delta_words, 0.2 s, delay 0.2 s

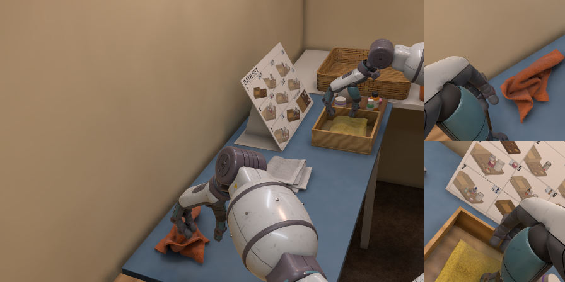R 413 791 1499, 2 100 -1, -91 2 42, 49, tips 22 24 153, 30 93 155, 6 93 155. L -81 753 854, 0 100 -1, 92 0 -40, 52, tips 21 -22 153, 30 -94 155, 6 -94 155. Camera 1693, -4 50 86, 100 8 0

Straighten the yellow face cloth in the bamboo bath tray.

R right 17 up 28 away 8 ccw 5 tipleft 1 close 1t500499500i500501500m500500500 L right 0 open 1t500500500i500500500m500500500
